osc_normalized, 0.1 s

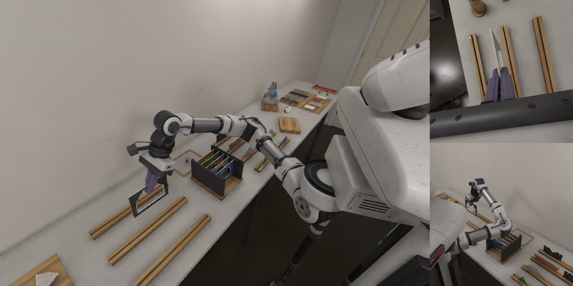R 747 69 238, 19 42 -89, 91 -42 0, 2. Base. Camera 444 440 753, 19 -78 -60, -96 -26 3

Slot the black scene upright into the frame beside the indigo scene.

[-0.090, -0.122, 0.000, 0.013, -0.016, -0.004, 1.00, 0.000, 0.000, 0.000]
